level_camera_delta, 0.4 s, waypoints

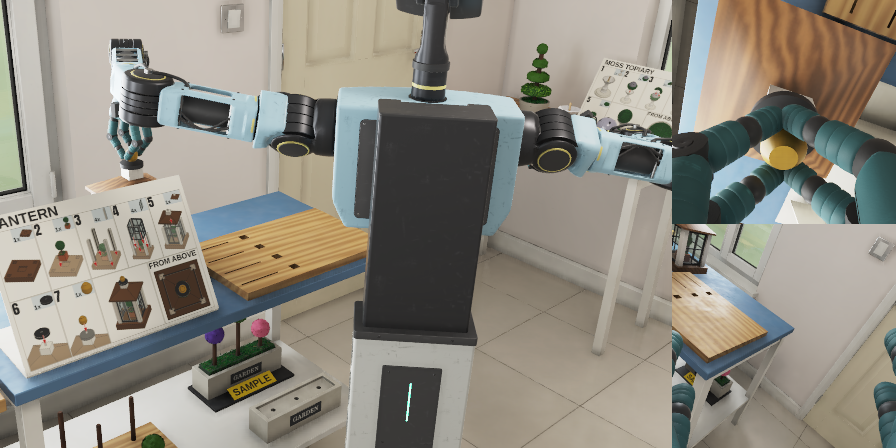R 510 562 1815, -94 12 33, 25 -43 87, 112, tips 19 -66 131, 19 66 131, -19 66 131, -19 -66 131. L -430 601 1701, -1 100 0, 87 1 -49, 0, tips 19 5 130, 19 -7 130, -19 -6 129, -19 6 130. Base. Camera 879, 2 41 91, 100 -5 0

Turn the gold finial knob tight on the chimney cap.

R500500500500500500500 L500502500499564500501t500495498i500511495m500509495r500489495 B500500500
